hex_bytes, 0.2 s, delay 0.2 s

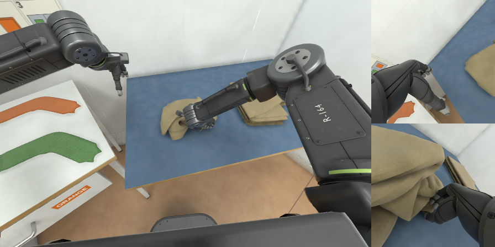R 81 555 405, 0 100 0, 63 0 78, 20, tips 13 23 105, 18 57 106, 3 53 105, -10 52 102, -23 54 92. L -210 299 398, 0 100 0, 9 0 -100, 81, tips 13 10 103, 18 -89 104, 3 -90 105, -11 -90 102, -24 -88 86. Base. Head -5 52. Camera 570, 0 79 61, 100 0 0

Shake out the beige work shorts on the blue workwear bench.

800800800800800800F8D7FF8297F78007EC7FC8007D57FC8007CF8017FF7D7800800800800800800800000800800800800800800800800800800800800800800800800800800800800
